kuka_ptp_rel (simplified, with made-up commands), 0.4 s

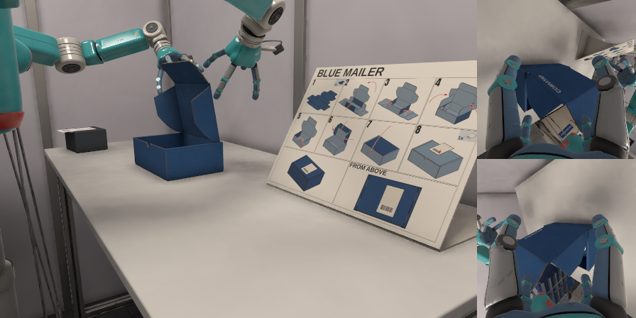R joints 83 50 -78 68 -44 60 -14, 588 -137 240, 7 71 -70, -80 -38 -47, 126, tips 0 -73 123, 73 0 123, 0 73 123, -73 0 123. L joints 65 43 -40 68 -76 78 -4, 586 156 239, 7 -70 -71, 80 -38 46, 126, tips 0 73 123, 73 0 123, 0 -73 123, -72 0 123. Torso joints 519. Base. Camera 74 -947 244, 54 82 -21, 83 -55 -2

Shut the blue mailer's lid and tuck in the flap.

R: PTP_REL {A1 1.10, A2 -3.66, A3 -1.07, A4 2.46, A5 -2.42, A6 -4.54, A7 5.06}
R: GRIP(125.6)
L: PTP_REL {A1 0.60, A2 -3.32, A3 -2.08, A4 3.10, A5 -2.69, A6 -3.63, A7 5.20}
